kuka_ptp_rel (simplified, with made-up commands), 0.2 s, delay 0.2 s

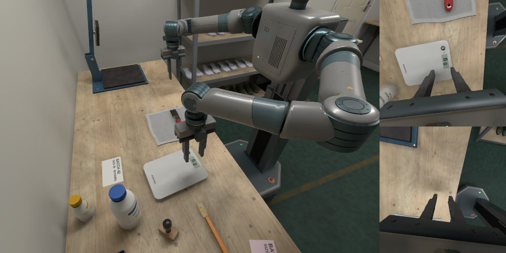R joints 65 57 -61 121 -98 103 -30, 506 -315 112, 0 0 -100, -100 0 0, 36. L joints 89 43 -94 96 -92 85 -35, 637 261 93, 0 0 -100, -100 -3 0, 51. Torso joints 778. Base. Camera 832 652 644, -30 -67 -68, -92 40 2

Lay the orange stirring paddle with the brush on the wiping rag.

L: PTP_REL {A1 0.07, A2 2.78, A3 0.50, A4 -3.74, A5 0.39, A6 0.61, A7 -6.36}
L: GRIP(55.9)
